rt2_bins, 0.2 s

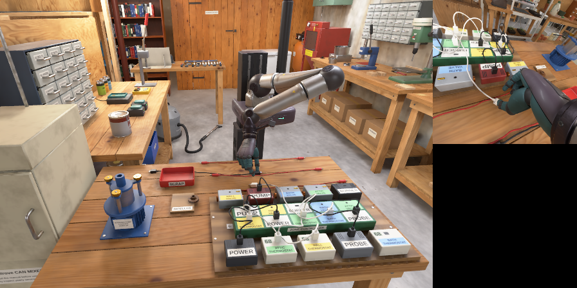R 420 -122 85, 23 25 -94, 74 -68 0, 14, tips 15 27 124, 15 67 125, 7 43 74, -10 40 66, -21 39 59. Base. Camera 1284 -422 670, -88 14 -45, 16 99 -1

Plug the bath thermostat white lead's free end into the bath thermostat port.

0 128 128 120 128 128 129 219 128 128 128 128 128 128 128 128 128 128 128 128 128 128 128 128 128 128
